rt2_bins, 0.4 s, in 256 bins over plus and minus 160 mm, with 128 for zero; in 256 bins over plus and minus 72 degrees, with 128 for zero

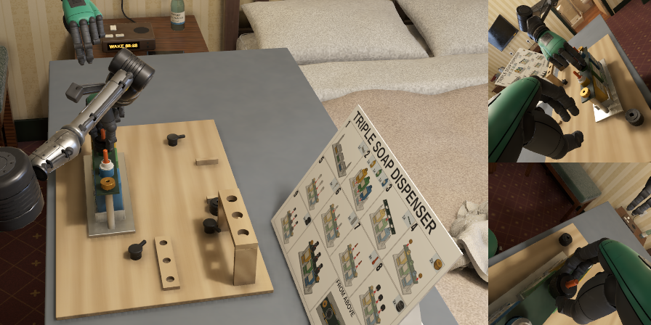R 498 23 144, 0 0 -100, -39 92 0, 27, tips 14 26 124, 24 69 126, 6 68 125, -9 40 60, -21 40 54. L 472 281 202, 13 -27 -96, -16 94 -29, 20, tips 15 -29 125, 24 -64 125, 6 -64 126, -10 -40 66, -21 -39 59. Base. Camera 483 -1174 902, 20 80 -56, 98 -22 4

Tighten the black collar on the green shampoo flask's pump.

0 127 129 128 128 128 52 223 128 128 128 128 128 128 128 128 128 128 129 127 128 129 127 128 128 128 128 128 128 202 128 128 128 128 128 128 128 128 128 128 128 128 128 128 128 128 128 128
